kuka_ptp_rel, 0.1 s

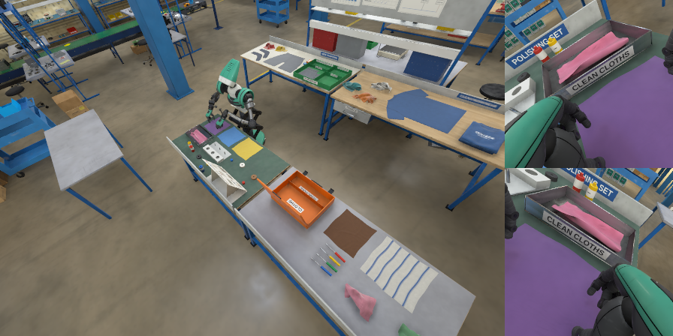R joints 19 43 -28 141 25 -86 52, 410 -117 36, -1 18 -98, 100 4 0, 32, tips 15 14 124, 15 79 125, 6 43 74, -10 40 66, -21 39 59. L joints 31 38 -40 136 23 -89 55, 419 68 39, -2 -17 -99, -99 11 0, 30, tips 15 -16 124, 15 -78 125, 6 -44 74, -10 -40 65, -21 -39 59. Torso joints 199. Base. Camera 1342 1902 1656, -36 -52 -78, -72 68 -12

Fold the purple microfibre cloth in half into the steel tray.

R: PTP_REL {A1 1.45, A2 -0.63, A3 -0.01, A4 -1.71, A5 0.73, A6 0.11, A7 -0.82}
R: GRIP(32.2)
L: PTP_REL {A1 0.97, A2 -0.54, A3 0.36, A4 -1.76, A5 0.75, A6 0.50, A7 -0.91}
L: GRIP(31.9)
